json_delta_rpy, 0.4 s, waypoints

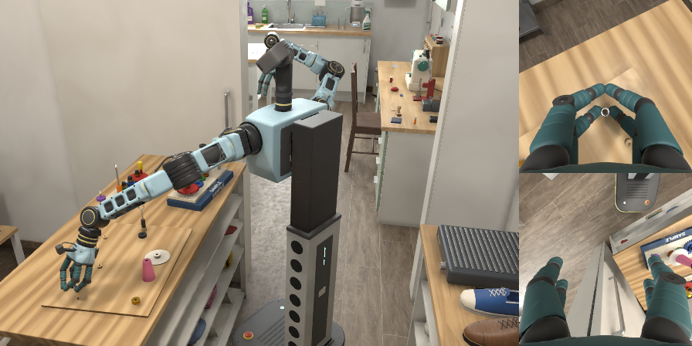R 392 -329 397, 0 0 -100, 0 100 0, 112, tips 19 -66 131, 19 66 131, -19 66 131, -19 -66 131. L 200 821 67, -1 53 -85, 100 1 0, 0, tips 19 6 131, 19 -7 131, -19 -13 132, -19 12 131. Base. Camera -975 1264 979, 61 -67 -43, -74 -67 -1

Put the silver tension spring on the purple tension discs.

{"right": {"position": {"x": 0.1, "y": -0.4, "z": -0.2}, "rotation": {"roll": 0.1, "pitch": 0.0, "yaw": 0.0}}, "left": {"position": {"x": 120.6, "y": -97.1, "z": 51.5}, "rotation": {"roll": 0.0, "pitch": 0.3, "yaw": -14.8}, "thumb": {"thumb_x": 0.0, "thumb_y": -1.8, "thumb_z": -1.0}, "index": {"index_x": 0.0, "index_y": 3.8, "index_z": -2.0}, "middle": {"middle_x": 0.0, "middle_y": 6.8, "middle_z": -2.3}, "ring": {"ring_x": 0.0, "ring_y": -6.1, "ring_z": -2.1}}}
